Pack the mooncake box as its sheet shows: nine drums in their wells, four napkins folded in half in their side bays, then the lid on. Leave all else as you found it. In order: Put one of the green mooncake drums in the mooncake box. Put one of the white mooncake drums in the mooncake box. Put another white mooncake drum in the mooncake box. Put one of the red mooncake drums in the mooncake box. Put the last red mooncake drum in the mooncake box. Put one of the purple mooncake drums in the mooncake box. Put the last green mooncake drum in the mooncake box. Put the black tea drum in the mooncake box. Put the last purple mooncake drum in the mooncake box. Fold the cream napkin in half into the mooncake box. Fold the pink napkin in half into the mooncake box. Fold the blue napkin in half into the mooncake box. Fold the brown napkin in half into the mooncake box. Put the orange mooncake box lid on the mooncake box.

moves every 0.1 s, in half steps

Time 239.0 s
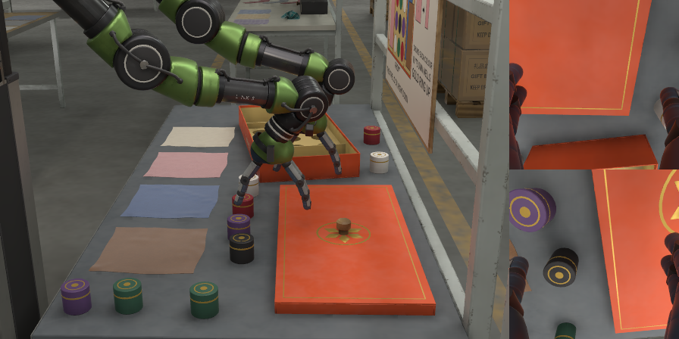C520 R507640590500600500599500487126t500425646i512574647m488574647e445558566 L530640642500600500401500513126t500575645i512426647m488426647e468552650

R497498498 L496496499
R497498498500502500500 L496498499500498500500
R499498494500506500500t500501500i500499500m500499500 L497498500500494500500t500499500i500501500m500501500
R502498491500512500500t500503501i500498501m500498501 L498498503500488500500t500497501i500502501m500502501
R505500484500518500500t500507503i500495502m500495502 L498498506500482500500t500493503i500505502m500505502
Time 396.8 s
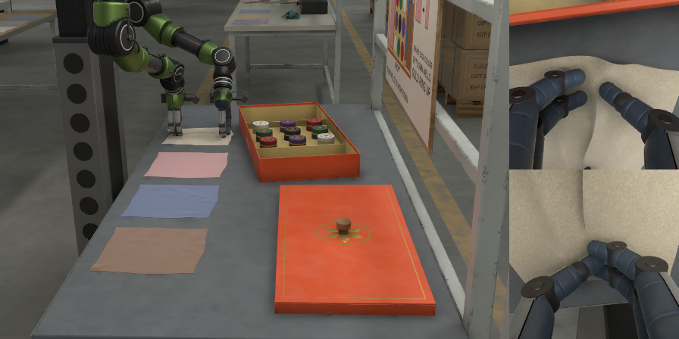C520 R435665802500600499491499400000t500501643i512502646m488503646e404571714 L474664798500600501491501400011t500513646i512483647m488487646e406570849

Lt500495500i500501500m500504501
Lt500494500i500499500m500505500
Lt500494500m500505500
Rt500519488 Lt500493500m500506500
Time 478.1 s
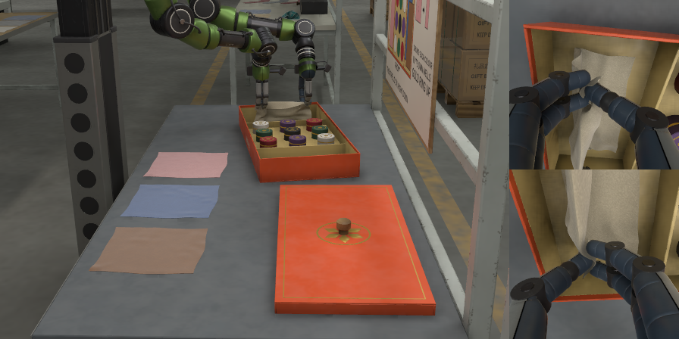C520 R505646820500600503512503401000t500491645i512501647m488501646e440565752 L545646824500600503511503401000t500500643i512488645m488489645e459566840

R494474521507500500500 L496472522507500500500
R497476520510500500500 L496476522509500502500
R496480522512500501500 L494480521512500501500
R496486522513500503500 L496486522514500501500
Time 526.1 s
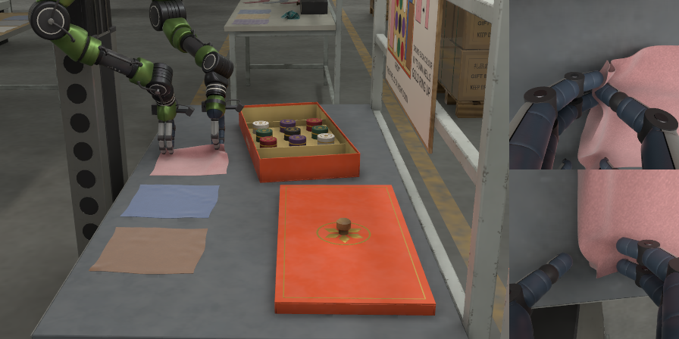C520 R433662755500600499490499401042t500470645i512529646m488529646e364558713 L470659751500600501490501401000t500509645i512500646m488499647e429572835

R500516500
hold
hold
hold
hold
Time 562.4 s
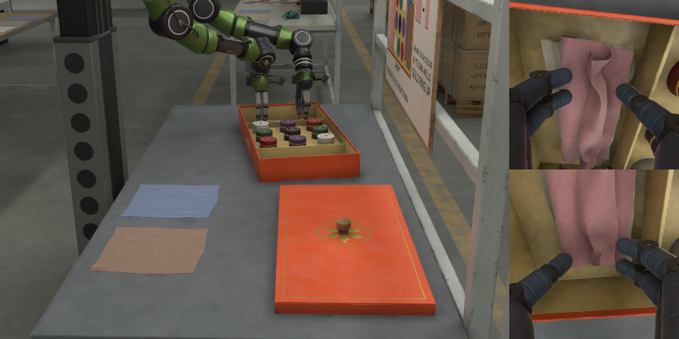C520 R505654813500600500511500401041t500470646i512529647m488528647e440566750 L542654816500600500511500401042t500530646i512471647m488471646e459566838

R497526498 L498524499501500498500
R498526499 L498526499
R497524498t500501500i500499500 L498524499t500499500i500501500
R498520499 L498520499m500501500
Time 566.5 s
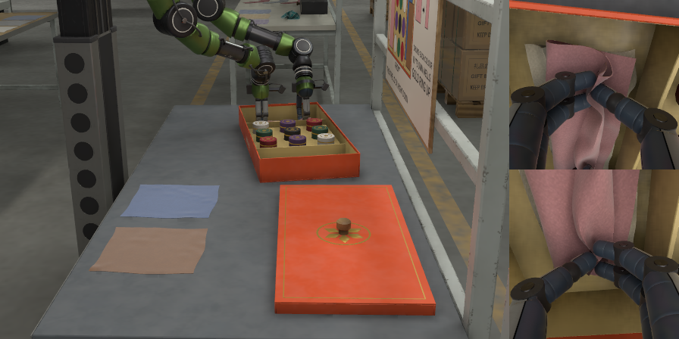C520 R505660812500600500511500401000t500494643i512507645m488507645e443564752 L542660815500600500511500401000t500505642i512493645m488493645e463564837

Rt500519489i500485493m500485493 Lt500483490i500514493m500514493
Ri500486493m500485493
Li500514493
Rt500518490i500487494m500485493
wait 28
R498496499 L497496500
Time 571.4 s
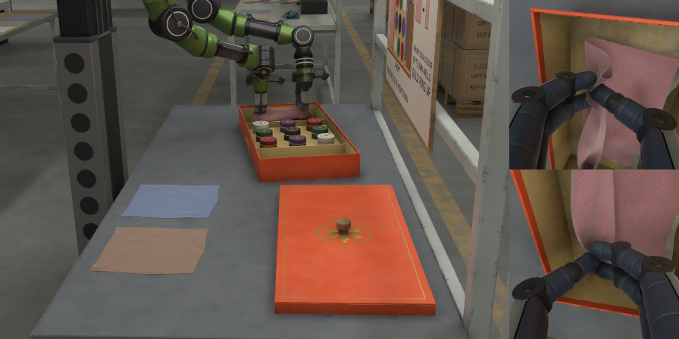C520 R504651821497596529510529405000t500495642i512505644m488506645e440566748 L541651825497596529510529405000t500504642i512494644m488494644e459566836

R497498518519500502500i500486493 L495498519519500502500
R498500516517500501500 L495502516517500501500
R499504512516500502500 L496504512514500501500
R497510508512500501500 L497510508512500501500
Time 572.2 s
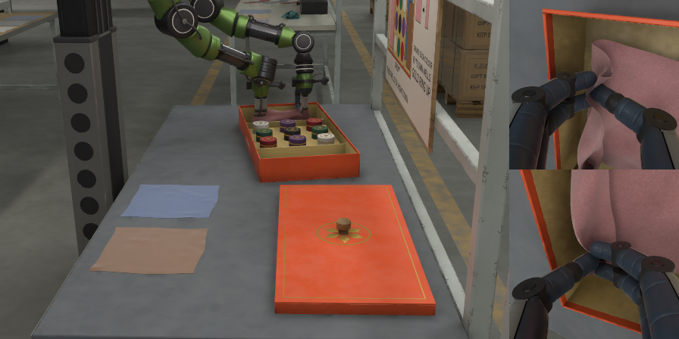C520 R503654824495591540510541409000t500496642i512505644m488506645e444564749 L541654828495591541510541409000t500504642i512494644m488494644e461565834

R497514490 L500516490
R499514489496500499500 L499514489496500499500
R499512489496500499500 L499512489496500499500
R499510492496500499500 L499508492496500499500
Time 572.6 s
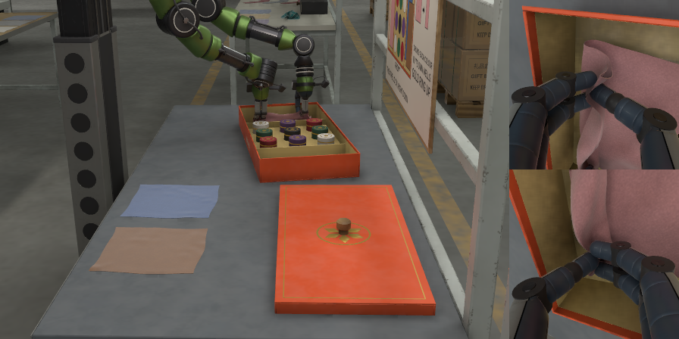C520 R504657823496592538510539408000t500495642i512505644m488506645e445564750 L541657827495592538510539408000t500504642i512494644m488494644e463565834

L499506494
hold
hold
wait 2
R498500496497500500500 L497498498498500499500
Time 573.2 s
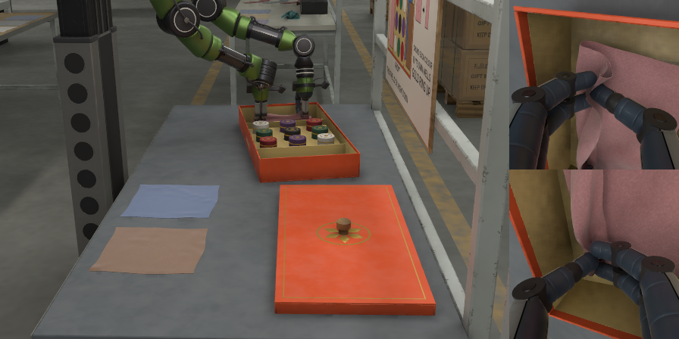C520 R504657822496593538510538408000t500495642i512505644m488506645e445564750 L541657826496593537510538408000t500504642i512494644m488494644e463564834

R499500494496500499500 L498498496496500499500
R500500493491500498500 L499500492491500498500
R499502492488500499500 L499502489488500499500
R499502489486500499500 L498502486484500498500
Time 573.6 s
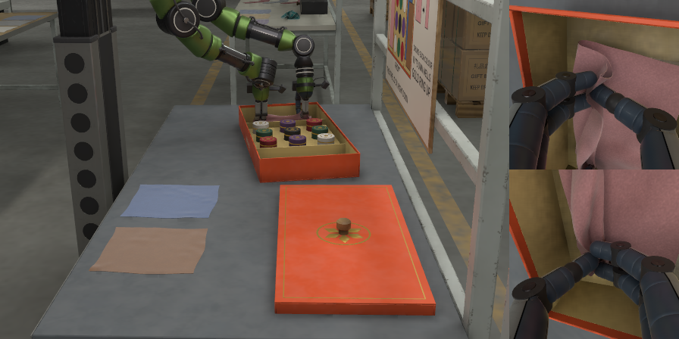C520 R504658821496594534510534407000t500495642i512505644m488506645e445564750 L541658825496594534510534407000t500504642i512494644m488494644e463564834

R498504486484500498500 L498502486484500498500
R500504487482500497500 L498502486482500497500
R500504487484500498500 L500502487484500498500
R499502489486500499500 L500502487487500497500
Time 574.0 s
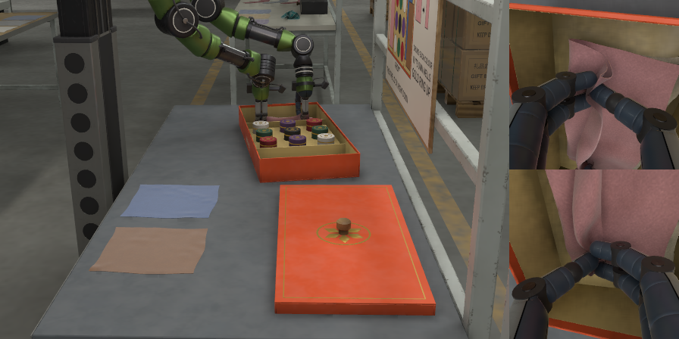C520 R504659819497597525511525404000t500495642i512505644m488506645e444564750 L541658823497597525510525404000t500504642i512494644m488494644e462565835

R499500492488500499500 L500502490490500497500
R499500494t500512494i500491496m500489496 Lt500489494i500510496m500510496
R498500496t500500499i500501500m500499500 L498500496496500499500t500501500i500501500m500501500
Rt500492503i500507502m500506502 L497498498t500509503i500494502m500494502
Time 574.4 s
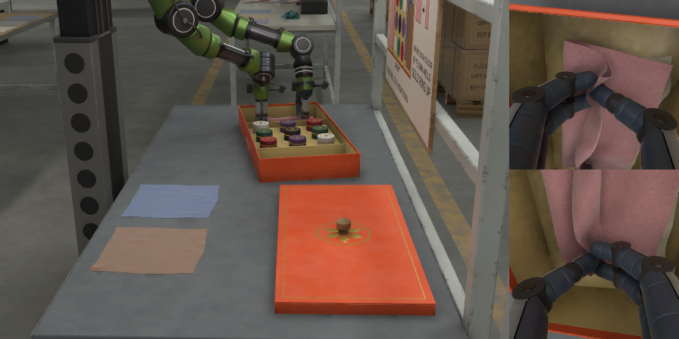C520 R504659818498598520511520403000t500495643i512505645m488506645e444564750 L541659822498598521511521403000t500505642i512494645m488493644e462565836

R497498498t500490503i500509502m500507501 Lt500510504i500493502m500493502
Rt500490503i500508502m500508501 Lt500510504i500492502m500492502
Rt500495501i500504501m500504501 Lt500504501i500496501m500496501
Rt500499500m500501500 Lm500499500
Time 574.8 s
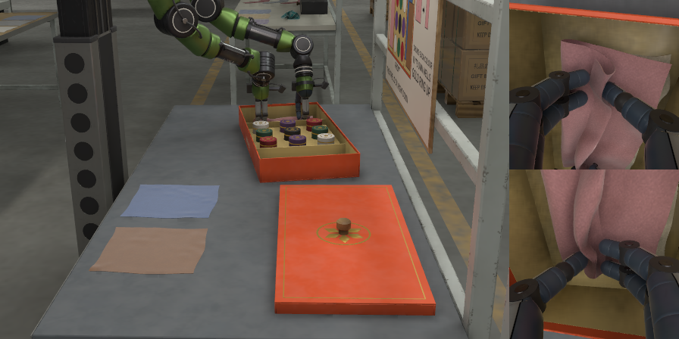C520 R504659818498598520511520403011t500485646i512514647m488514646e443564750 L541659822498598520511520403012t500515645i512486647m488486646e462565836

Rt500499500i500502500m500502500 Lt500501499i500498500m500499500
R498498499m500501500 Lt500501500
Rt500497500i500503500m500503500 Lt500503500i500497500m500497500
R498496499 L498496499m500497500
R498494499498500499500t500496500i500504500m500504500 L498494499t500504500i500496500m500496500
R497490500496500499500i500503500 L497490500496500499500
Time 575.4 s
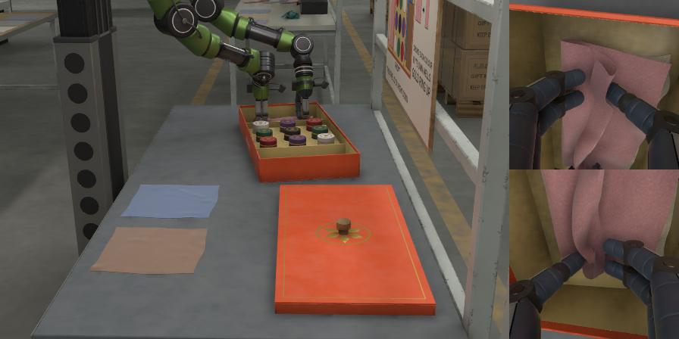C520 R504659818498598520511520403018t500481646i512517647m488517646e443564750 L541659822498598520510520403019t500519645i512483647m488483646e462565836

R498486503491500498500t500496500i500504500m500504500 L496484502493500500500t500504500i500496500m500496500
R498480503488500499500 L498480503488500499500
R498478503487500497500t500497500i500503500m500503500 L498476503487500497500t500503500i500497500m500497500
R498474503487500497500 L496476505486500499500
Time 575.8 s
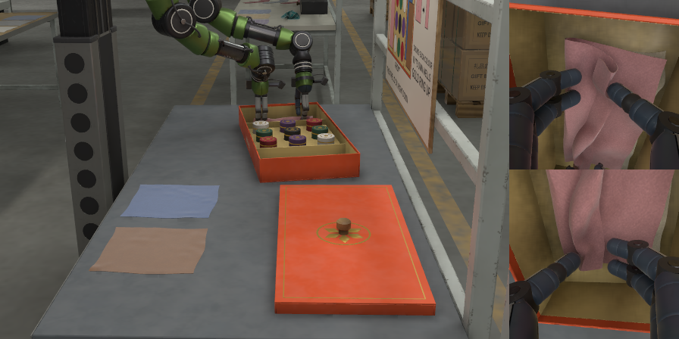C520 R504656818499599514511514402025t500478646i512521647m488521647e442565751 L541656822499599514511514402026t500522645i512479647m488479646e460566837

R496474505486500499500 L496474505486500499500
R498474506486500499500 L498474506486500499500m500499500
R498472506486500499500t500501500 L496474505486500499500
R498472506487500497500 L498474506487500497500t500499500
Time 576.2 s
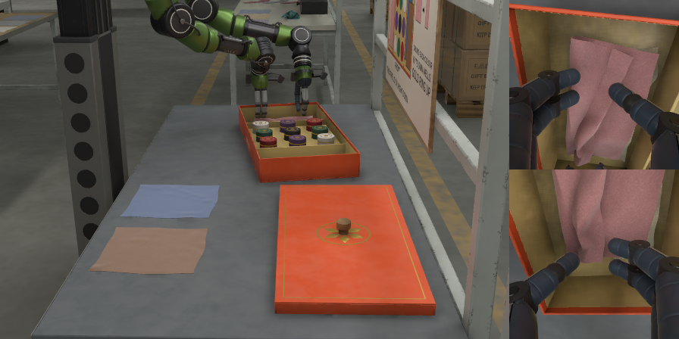C520 R504652819499600506511506401027t500477646i512522647m488521647e441565752 L541652823499600506511506401027t500523645i512478647m488478647e458567839

R498474506487500497500 L496474505488500499500
R496480505 L498478503490500500500
R498484503493500500500 L498484503493500500500m500501500
hold
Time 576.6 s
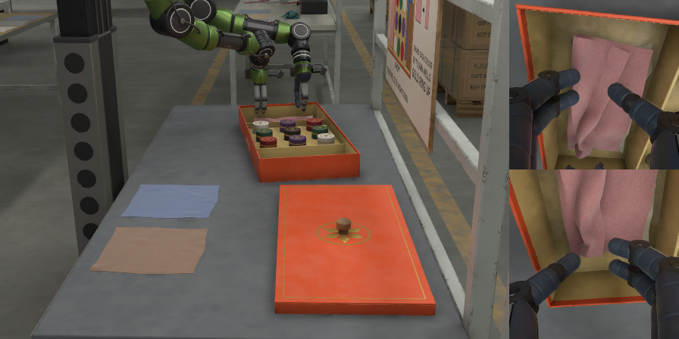C520 R504649820500600500511500401026t500478646i512522647m488521647e440565753 L541649824500600500511500401026t500522645i512478647m488479647e456567840

hold
hold
hold
R494496495 L496496499500502500500
R489492491t500499500 L493496500500506500500t500501500i500499500m500499500
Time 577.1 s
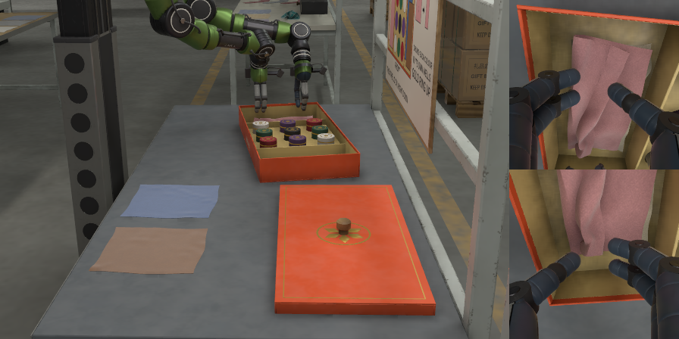C520 R504648820500600500511500401026t500478646i512522647m488521647e440565753 L541648824500600500510500401026t500522645i512478647m488479647e456567840

R481486485 L488494499500512500500
R474480478i500501500m500501500 L486490499500518500500t500503500i500498500m500497500
R466474472t500499500 L481488498500524500500
R460470467t500498500m500502500 L478486499500528500500t500503500i500498500m500497500
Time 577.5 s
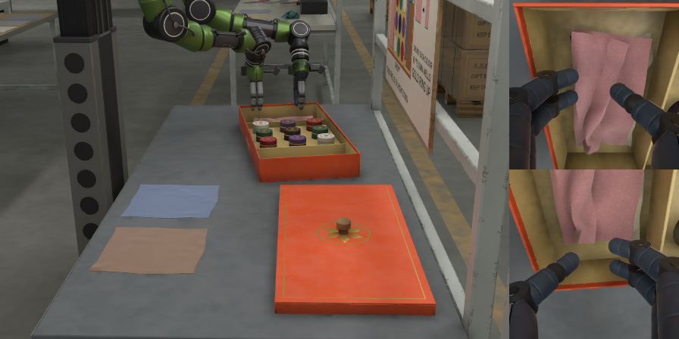C520 R500645817500600500511500401028t500477646i512522647m488522647e436567749 L539647824500600500500500400031t500524645i512477647m488477647e455567840

R455470463i500501500m500501500 L476486499500530500500i500498500
R451470459t500498500i500502500m500502500 L476486499500532500500t500503500i500497500m500497500
R450474454 L476488499503534500500t500502500
R446478448t500498500i500502500m500502500 L476490499503538500500t500503500i500497500m500497500
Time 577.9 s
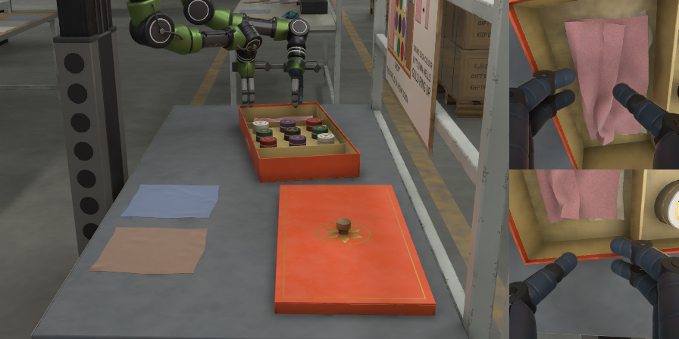C520 R492641810500600500511500401032t500475646i512524647m488524647e427570742 L535645824501600500482500402036t500527645i512474647m488474647e454568840

R446482443i500502500m500502500 L474492500506540499500
R444484439t500498500i500502500m500503500 L474494500506542499500t500503500i500497500m500497500
R443486436i500502500m500502500 L473494502507544498500
R443486436t500498500i500503500m500502500 L473496502507544498500t500503500i500497500m500497500
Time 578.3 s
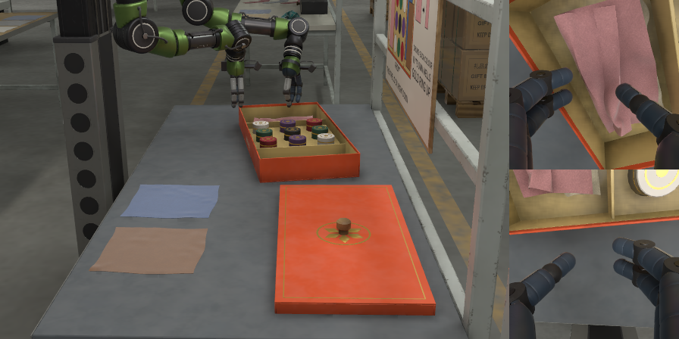C520 R484638801500600500511500401036t500473646i512526647m488526647e417572734 L532645824502600503459504409042t500530645i512471647m488471647e453568840

R442486438t500498500i500502500 L472498504508544496500
R442488438t500498500i500502500m500502500 L472498504508544496500t500503500i500497500m500497500
R445488440 L472498504508544496500
R448488440t500498500i500501500m500502500 L473498502508546496500t500503500i500497500m500496500
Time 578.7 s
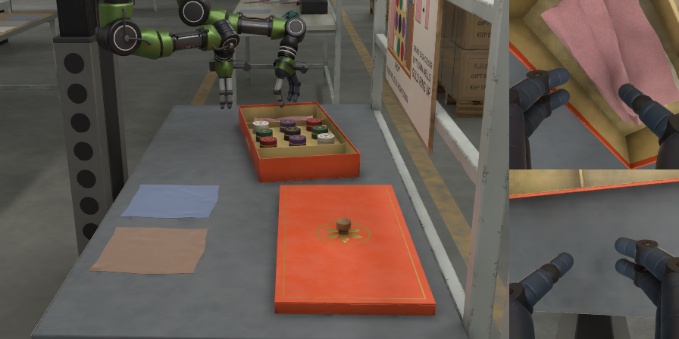C520 R475636791500600500511500401040t500471646i512528647m488528647e406572727 L527645825506600506438508422047t500533645i512468647m488469647e451569839

R454490442498502499500t500499500 L475498503506546495500m500497500
R458492443 L474498505506544495500t500503500i500496500m500497500
R464494445498504499500 L472498504506544495500m500498500
R467494447500504500500 L474500505505544494500t500503500i500497500m500497500
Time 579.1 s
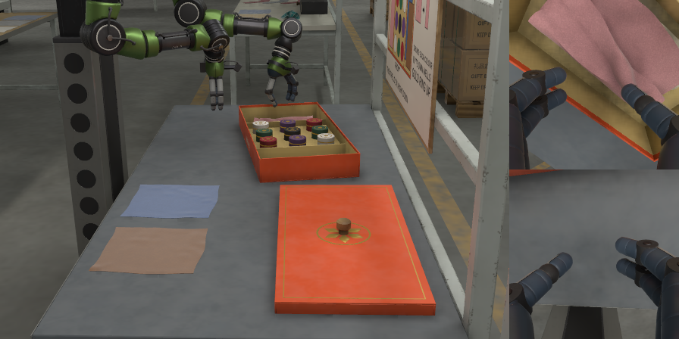C520 R469635782501600500510500400041t500470646i512528647m488529647e396571722 L524644826511599508421513440053t500536645i512465647m488466647e447570838

R471494450 L474504505505542494500
R471494450499504502500 L475506506505542494500t500503500i500497500m500497500
R471494450499504502500 L475508506504540495500
R472494448 L475510506504540495500t500503500i500497500m500497500
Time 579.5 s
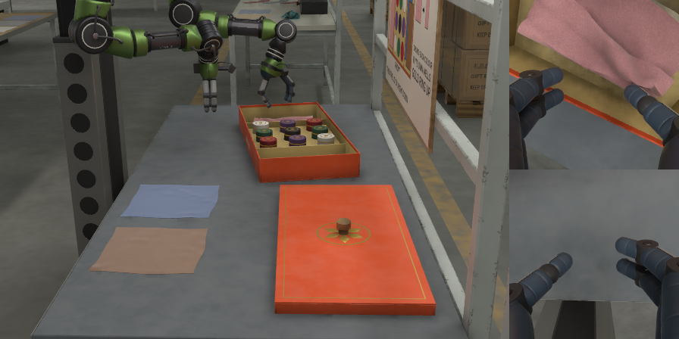C520 R464634773500600500507500400041t500470646i512528647m488529647e389569720 L520646827516599507410517460059t500538645i512463647m488463647e443571838

R473494449500504500500 L475512506501538496500t500502500m500498500
R472496451498504499500 L478512506501538496500t500502500i500498500m500498500
R472496451498504499500 L478514506501536496500
R474496452498504499500 L481514505501532498500
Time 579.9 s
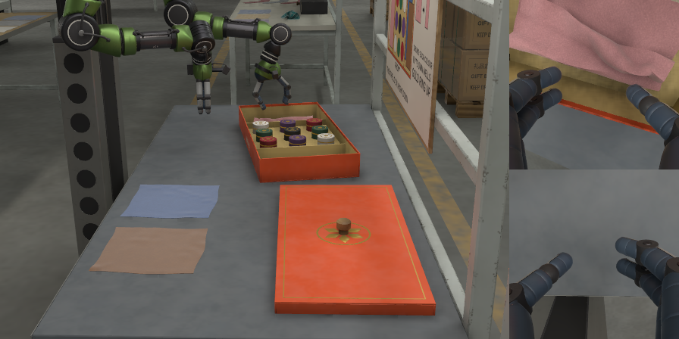C520 R460633765500600500505500400041t500470646i512528647m488529647e381567720 L517648827519598503404520480062t500540645i512461647m488461647e439571838

R476496459500504500500 L484518505500524503500t500501500m500499500
R482496468 L486520505501516506500
R486496479 L490524503500510507500
R493498487 L493526502498504509500
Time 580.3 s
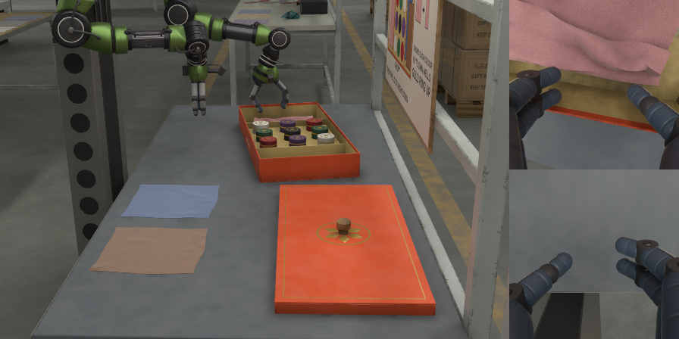C520 R457633760500600500504500400041t500470646i512528647m488529647e375565721 L515651828517599502402517489063t500541645i512461647m488461647e439571838

L496526502499502512500
L497526500499500512500
L497526500499500512500
L497524500499500512500
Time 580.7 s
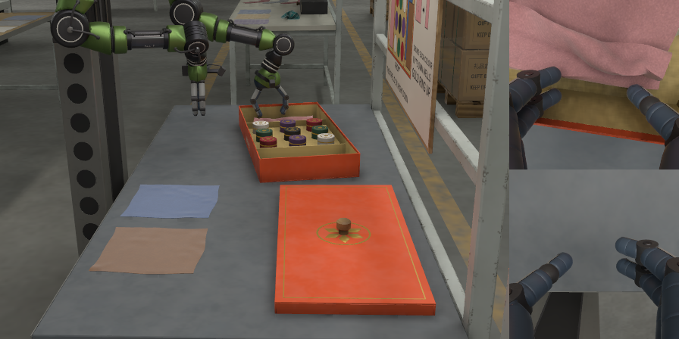C520 R457633760500600500504500400041t500470646i512528647m488529647e375565722 L514656828510599501401510489063t500541645i512461647m488461647e444570838

L497524500497500513500
L500522500497500513500
L500520500499500512500
L500516500500500510500
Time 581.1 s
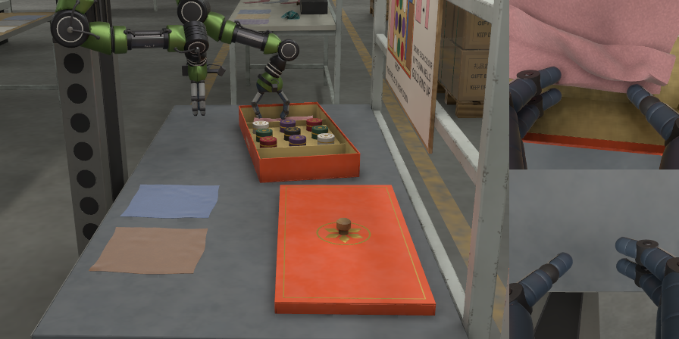C520 R457633760500600500504500400041t500470646i512528647m488529647e375565722 L514660828503600500401503489063t500541645i512461647m488461647e450569838

L497512500500500507500
L498508499
L497506500500500503500
hold
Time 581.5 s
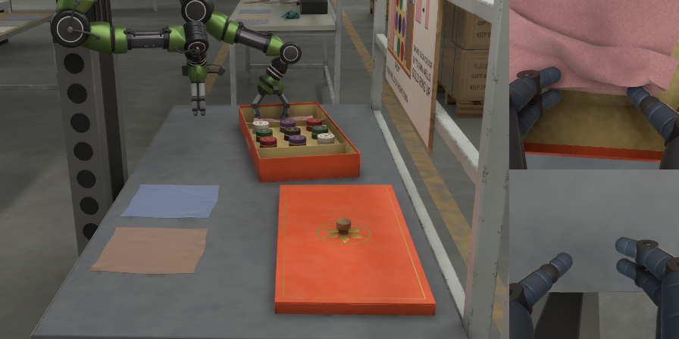C520 R457633760500600500504500400041t500470646i512528647m488529647e375565722 L514661828500600500401500489063t500541645i512461647m488461647e454568837

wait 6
R499500502
hold
hold
hold
L498498499t500499500
L497498498t500497500i500502500m500502500
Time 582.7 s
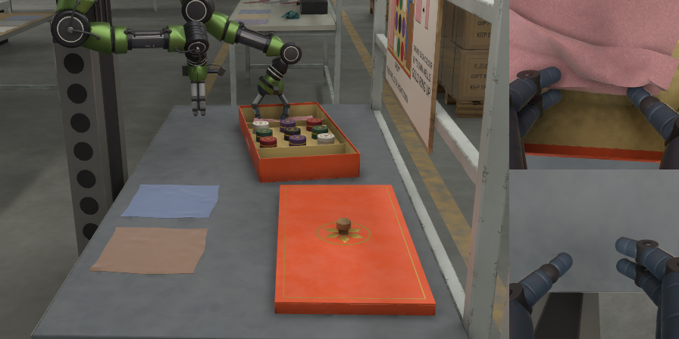C520 R457633760500600500504500400041t500470646i512528647m488529647e375565721 L514661828500600500401500489063t500541645i512461647m488461647e454568837

L495498496t500493499i500505499m500505499
L494498495t500485498i500512499m500511499
L492500494t500477495i500519497m500519497
L493500492t500476493i500521496m500521496
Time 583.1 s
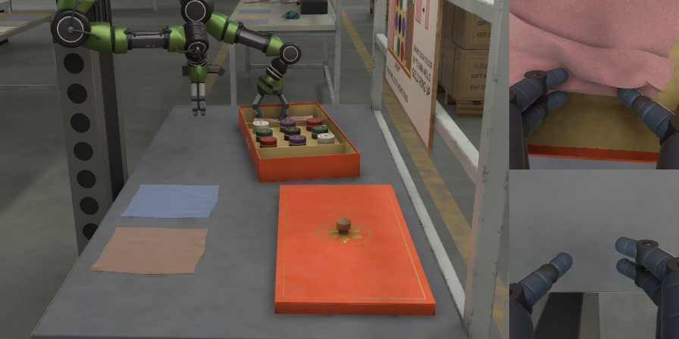C520 R457633760500600500504500400041t500470646i512528647m488529647e375565721 L514661827500600500401500489040t500527644i512471646m488470645e453568837

L492500491t500484496m500516497
L492498491t500494499i500508499m500508499
L490498493t500503502i500499501m500499501
L492498494t500511505i500492503m500492503
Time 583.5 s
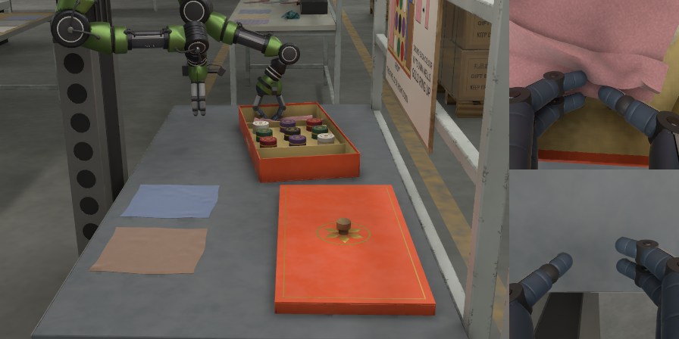C520 R457633760500600500504500400041t500470646i512528647m488529647e375565721 L513661826500600500401500489012t500513640i512485643m488484643e452568837

L493500492t500516505i500487503m500487503
L495500491t500512504i500491503m500491503
L499500489t500510502i500491501m500492501
L501500488
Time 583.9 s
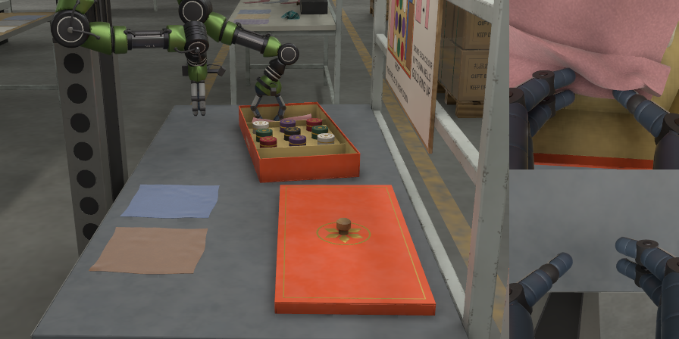C520 R457633760500600500504500400041t500470646i512528647m488529647e375565721 L512661825500600500401500489037t500528645i512473647m488473646e452568837

L504498488t500505500i500495500m500495500
L504498488t500504500m500496500
L504498488t500504500i500496500m500496500
L504498488t500504500i500496500m500496500
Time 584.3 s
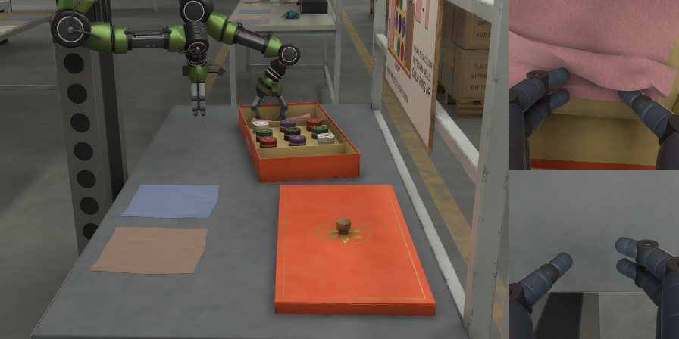C520 R457633760500600500504500400041t500470646i512528647m488529647e375565721 L513661823500600500401500489047t500533645i512469647m488469646e453568836

L506498489t500504500i500495500m500495500
L507500490t500504500
L506500492t500505500i500495500m500495500
L508498493m500496500
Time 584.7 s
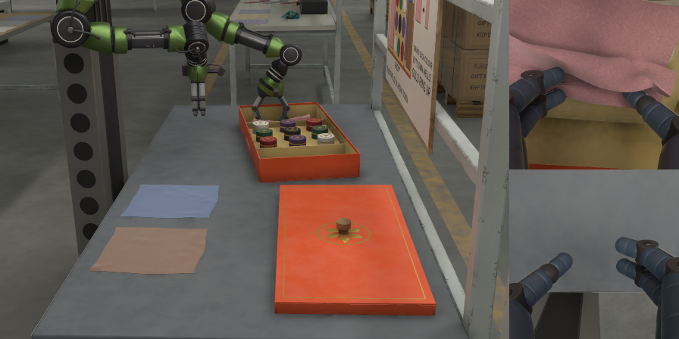C520 R457633760500600500504500400041t500470646i512528647m488529647e375565721 L514661821500600500401500489056t500537645i512464646m488464646e455567835

L506498495t500505500i500495500m500494500
L506498495
L506500495t500506500i500494500m500494500
L506500495t500504500i500496500m500496500
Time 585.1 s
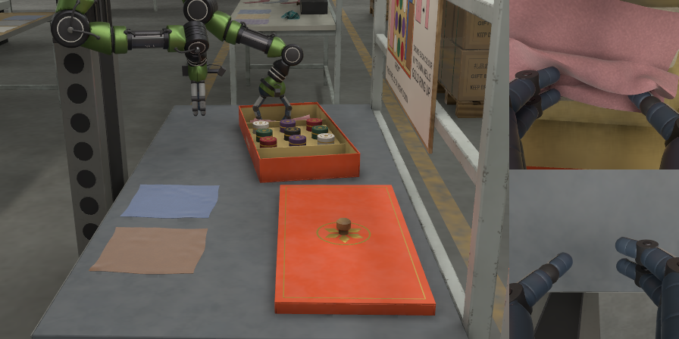C520 R457633760500600500504500400041t500470646i512528647m488529647e375565721 L515661820500600500401500489066t500542645i512459647m488459646e456567835

L509498495t500506500i500494500m500494500
L506498495t500503500i500496500m500496500
L506498495t500505500i500494500m500494500
L506500495i500496500m500496500
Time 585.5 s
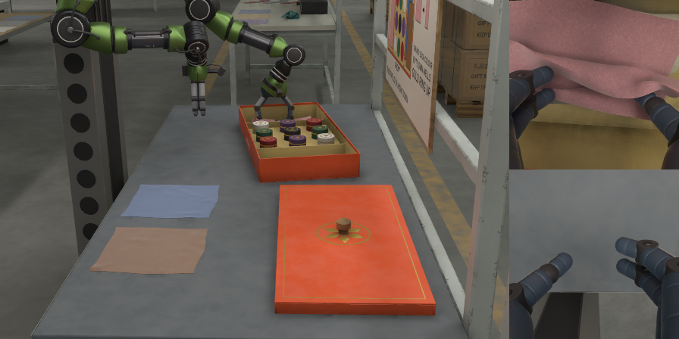C520 R457633760500600500504500400041t500470646i512528647m488529647e375565721 L517661819500600500401500489077t500547645i512454647m488454646e458566834

L506498495t500506500i500494500m500494500
L508498493t500504500i500497500m500496500
L506498495t500506500i500495500m500494500
L506500495t500504500m500496500
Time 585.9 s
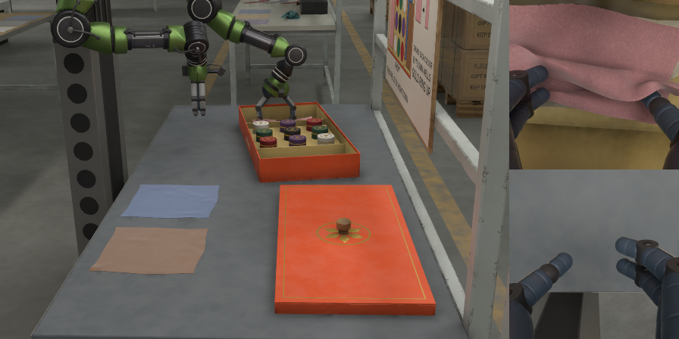C520 R457633760500600500504500400041t500470646i512528647m488529647e375565721 L518661818500600500401500489087t500553645i512449647m488448646e460566834

L505500496t500504500i500496500m500496500
hold
L501498498
hold
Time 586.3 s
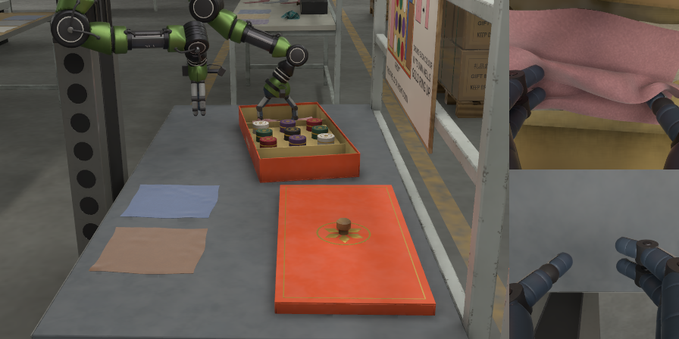C520 R457633760500600500504500400041t500470646i512528647m488529647e375565721 L519661818500600500401500489095t500557646i512445647m488445646e461565833

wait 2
L497498500500500497500
L497496500499500494500
L496494499500500490500
L495492496501500486500
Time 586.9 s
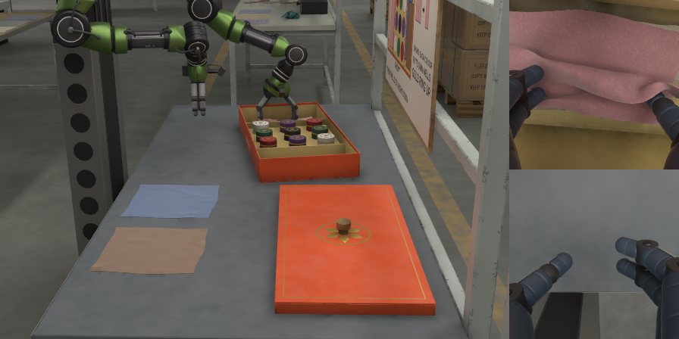C520 R457633760500600500504500400041t500470646i512528647m488529647e375565721 L519661818502600500401502489095t500557646i512445647m488445646e459566834

L495492496502500481500
L495490496503500480500
L495490496501500478500
L495488496501500478500
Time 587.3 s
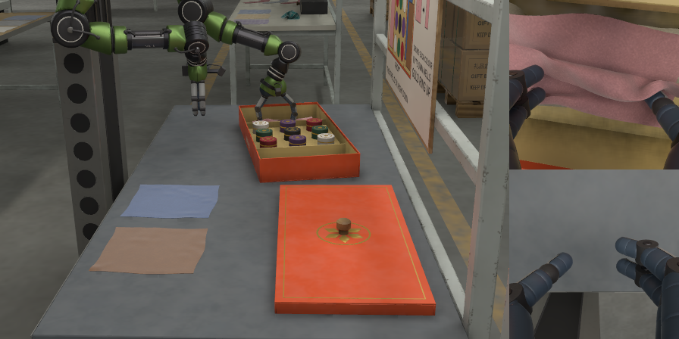C520 R457633760500600500504500400041t500470646i512528647m488529647e375565721 L519660817513599501401513489095t500557646i512445647m488445646e451569835

L495490494502500481500
L496490492502500484500
L499492489501500488500
L500496487
